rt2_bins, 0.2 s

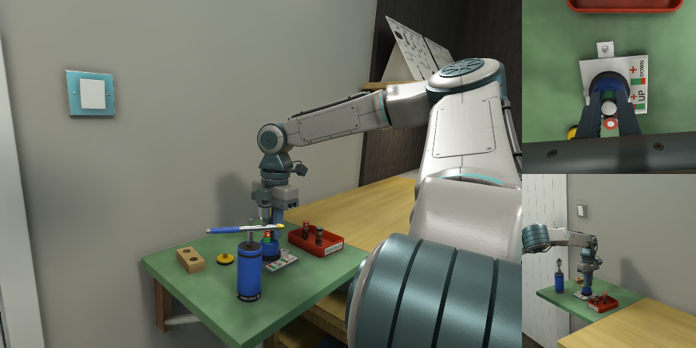R 520 -170 887, -1 0 -100, -98 -21 1, 16. Base. Camera -28 217 1174, 83 -52 -21, -53 -85 3

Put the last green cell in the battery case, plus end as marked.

0 128 128 128 128 128 128 184 128 128 128
